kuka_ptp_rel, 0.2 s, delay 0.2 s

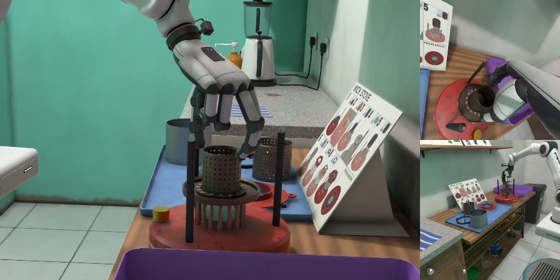R joints 21 27 76 -21 47 1, 753 -266 214, 0 -1 -100, 87 -50 0, 85, tips 21 13 177, 34 119 178, 9 119 178, -14 59 86, -31 57 78. Torso joints 446. Camera 901 -1369 492, -15 96 -24, 99 16 3

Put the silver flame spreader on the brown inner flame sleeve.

PTP_REL {A1 0.00, A2 -0.04, A3 -0.40, A4 -0.08, A5 0.51, A6 -0.24}
GRIP(86.4)
SET_ring({ring_x 0.1, ring_y -1.1, ring_z 4.1})
SET_little({little_x 0.6, little_y -0.8, little_z 2.3})
